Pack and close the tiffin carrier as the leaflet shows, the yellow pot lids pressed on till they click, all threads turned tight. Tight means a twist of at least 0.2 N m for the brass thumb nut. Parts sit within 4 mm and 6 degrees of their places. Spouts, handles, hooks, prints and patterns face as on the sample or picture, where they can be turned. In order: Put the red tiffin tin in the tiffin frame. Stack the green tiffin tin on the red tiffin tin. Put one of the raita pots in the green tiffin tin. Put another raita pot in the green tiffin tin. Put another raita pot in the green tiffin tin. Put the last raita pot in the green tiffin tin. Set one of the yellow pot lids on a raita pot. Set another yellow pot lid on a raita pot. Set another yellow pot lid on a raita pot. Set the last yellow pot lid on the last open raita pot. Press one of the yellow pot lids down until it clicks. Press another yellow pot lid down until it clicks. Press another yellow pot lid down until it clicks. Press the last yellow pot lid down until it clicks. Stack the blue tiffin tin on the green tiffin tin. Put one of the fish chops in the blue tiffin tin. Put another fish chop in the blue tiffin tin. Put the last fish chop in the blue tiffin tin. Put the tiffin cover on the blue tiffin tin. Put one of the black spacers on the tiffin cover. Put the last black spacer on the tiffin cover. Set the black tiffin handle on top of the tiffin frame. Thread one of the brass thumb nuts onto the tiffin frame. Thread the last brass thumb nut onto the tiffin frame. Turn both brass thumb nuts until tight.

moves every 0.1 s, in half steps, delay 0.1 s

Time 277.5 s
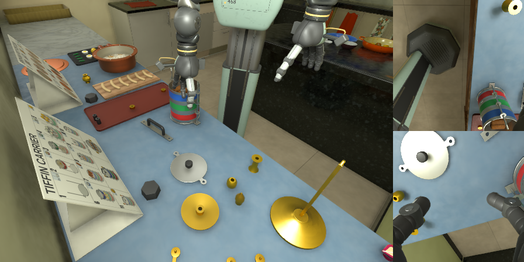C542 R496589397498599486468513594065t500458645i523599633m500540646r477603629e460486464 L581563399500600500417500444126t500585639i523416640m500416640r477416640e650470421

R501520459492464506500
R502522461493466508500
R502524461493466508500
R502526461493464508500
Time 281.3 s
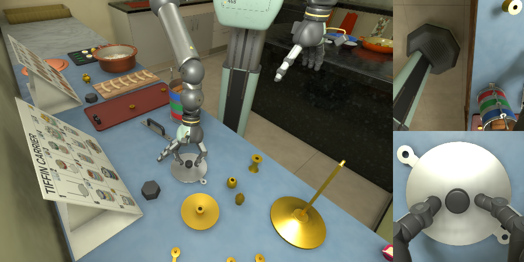C542 R498636368496594466401500512038t500471644i523602630m500527646r477602630e476527451 L581563399500600500417500444126t500586639i523416640m500416640r477416640e650470421

Ri500502498
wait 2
Rt500503500m500497500
Rt500506500i500502498m500494500
Rt500509500m500490500
Rt500511500m500489500
Rt500503500m500499500
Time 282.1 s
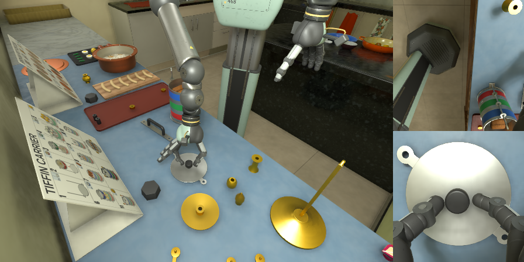C542 R498636368496594466401500512028t500476644i523600631m500522646r477602629e476527451 L581563399500600500417500444126t500586639i523416640m500416640r477416640e650470421

Rt500503499i500501499m500495498r500499502
Rt500506497i500498501m500488495r500495504
Rt500511496i500495504m500481493r500494505
R499492503i500494505m500483494r500492507
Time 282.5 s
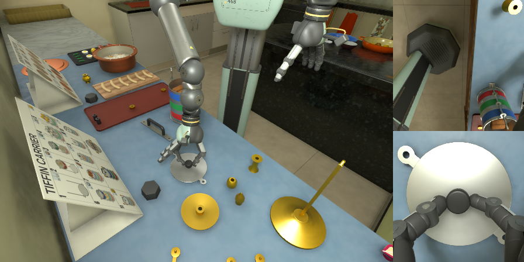C542 R498636368496594466401500512022t500479644i523598634m500518645r477600632e476527451 L581563399500600500417500444126t500586639i523416640m500416640r477416640e650470421

R499484503t500511497i500495504m500483494r500494504
R497470504t500512496i500496502r500496503
R498452505500504500500i500497502
R499436507500514500500r500495503
